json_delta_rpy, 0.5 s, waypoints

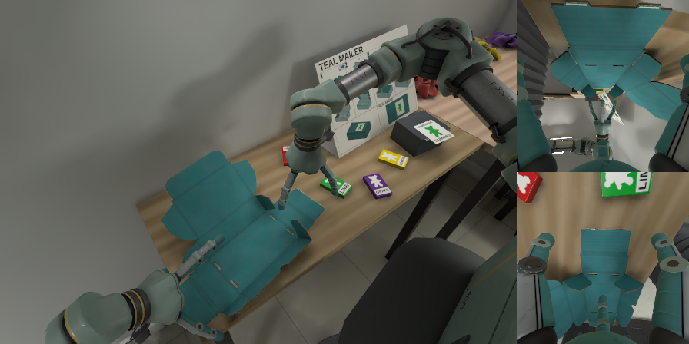R 476 -157 87, 0 -1 -100, -87 49 0, 142, tips 0 -82 147, 71 41 146, -71 41 147. L 471 175 75, 1 -76 -65, 86 34 -38, 142, tips 0 107 131, 94 -54 130, -95 -55 130. Base. Camera 200 252 675, 49 -46 -74, -71 -70 -4

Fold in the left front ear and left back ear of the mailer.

{"right": {"position": {"x": -5.9, "y": 1.5, "z": -2.7}, "rotation": {"roll": 0.0, "pitch": 0.1, "yaw": -1.5}, "grip": 0.87, "thumb": {"thumb_x": 0.0, "thumb_y": 12.7, "thumb_z": 0.2}, "index": {"index_x": -11.6, "index_y": -6.6, "index_z": 0.2}, "middle": {"middle_x": 11.1, "middle_y": -6.6, "middle_z": 0.2}}, "left": {"position": {"x": 1.6, "y": -2.1, "z": -4.6}, "rotation": {"roll": -2.1, "pitch": 0.0, "yaw": -0.5}, "thumb": {"thumb_x": 0.0, "thumb_y": 2.8, "thumb_z": -3.7}, "index": {"index_x": 1.4, "index_y": -0.7, "index_z": -1.3}, "middle": {"middle_x": -1.3, "middle_y": -0.6, "middle_z": -1.2}}}
